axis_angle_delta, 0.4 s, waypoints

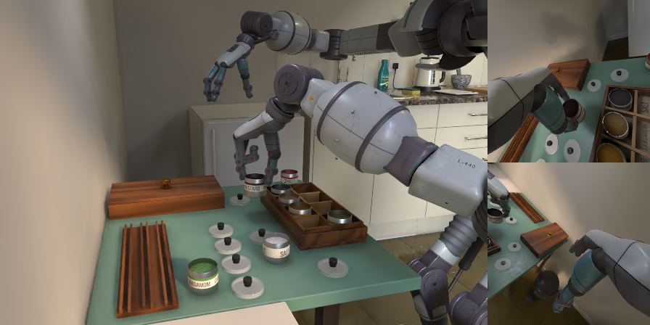R 660 -417 1052, 1 0 -100, 94 34 1, 119, tips 21 -14 152, 30 130 154, 6 130 155. L 691 -24 902, 2 0 -100, -69 72 -1, 30, tips 21 -22 153, 22 -91 155, 9 -56 78. Base. Camera 940 857 1196, -23 -93 -28, -97 25 -1

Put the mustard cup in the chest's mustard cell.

right position: 0.0 0.0 0.0; rotation: -0.90 0.43 -0.09 0.1; thumb: 0.0 0.0 0.0; index: 0.0 0.0 0.0; middle: 0.0 0.0 0.0
left position: -14.7 5.2 -0.6; rotation: 0.02 0.07 -1.00 8.2; gripper: 1.6; thumb: 0.1 -0.9 -0.1; index: 0.1 1.0 -0.1; middle: 0.0 0.0 0.0
base: 0.0 0.0 0.0
